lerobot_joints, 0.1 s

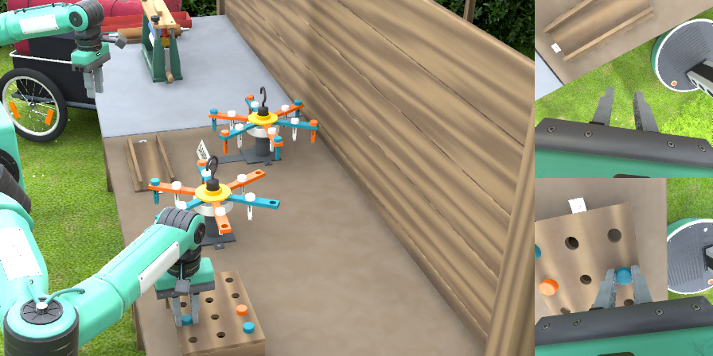R joints 115 94 -122 133 -97 85 -38, 366 -434 78, 1 0 -100, -98 22 -1, 21. L joints 101 71 -80 124 105 -105 5, 438 342 256, 1 -1 -100, -77 -64 0, 28. Torso joints 592. Base. Camera -44 -1518 1038, 42 77 -49, 88 -47 1
{"right_j1.pos": 114.8, "right_j2.pos": 94.3, "right_j3.pos": -122.1, "right_j4.pos": 132.6, "right_j5.pos": -96.9, "right_j6.pos": 85.4, "right_j7.pos": -38.4, "right_grip.pos": 19, "left_j1.pos": 101.2, "left_j2.pos": 71.4, "left_j3.pos": -79.8, "left_j4.pos": 123.8, "left_j5.pos": 104.7, "left_j6.pos": -104.5, "left_j7.pos": 4.6, "left_grip.pos": 25, "t1.pos": 591.5, "forward.pos": 0.0, "left.pos": 0.0, "turn_left.pos": 0.0}

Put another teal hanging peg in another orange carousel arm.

{"right_j1.pos": 115.2, "right_j2.pos": 94.4, "right_j3.pos": -121.1, "right_j4.pos": 132.7, "right_j5.pos": -96.1, "right_j6.pos": 86.4, "right_j7.pos": -38.4, "right_grip.pos": 0, "left_j1.pos": 101.2, "left_j2.pos": 71.4, "left_j3.pos": -79.8, "left_j4.pos": 123.8, "left_j5.pos": 104.7, "left_j6.pos": -104.5, "left_j7.pos": 4.6, "left_grip.pos": 25, "t1.pos": 591.5, "forward.pos": 0.0, "left.pos": 0.1, "turn_left.pos": 0.0}
